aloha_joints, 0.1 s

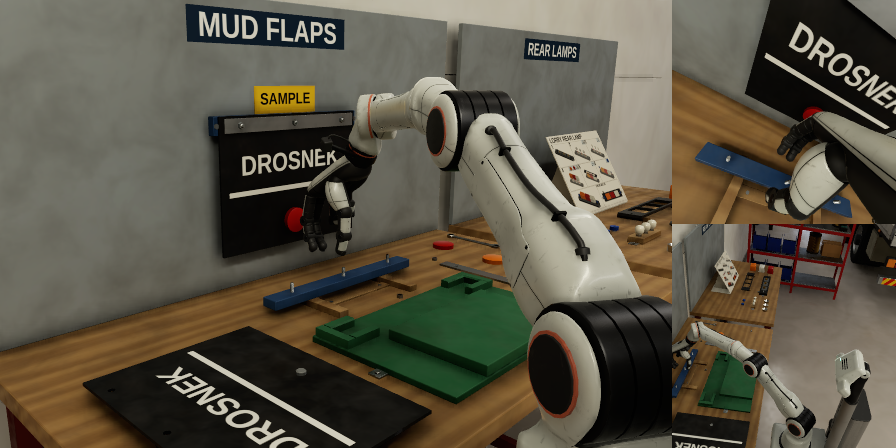R joints 32 53 43 -1 68 -47, 776 -358 117, -11 9 -99, 98 -14 -12, 60, tips 21 25 177, 34 107 178, 9 107 178, -14 57 94, -30 56 85. Torso joints 508. Base. Camera -114 525 460, 68 -69 -23, -71 -70 1
[0.562, 0.927, 0.757, -0.020, 1.191, -0.817, 0.44, 0.021, 0.025, 0.177, 0.034, 0.107, 0.178, 0.009, 0.107, 0.178, -0.014, 0.057, 0.094, -0.030, 0.056, 0.085, 0.508, 0.000, 0.000, 0.000]

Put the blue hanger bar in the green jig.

[0.598, 0.973, 0.742, 0.107, 1.093, -0.990, 0.44, 0.021, 0.025, 0.177, 0.034, 0.107, 0.178, 0.009, 0.107, 0.178, -0.014, 0.058, 0.094, -0.030, 0.056, 0.085, 0.508, 0.000, 0.000, 0.000]
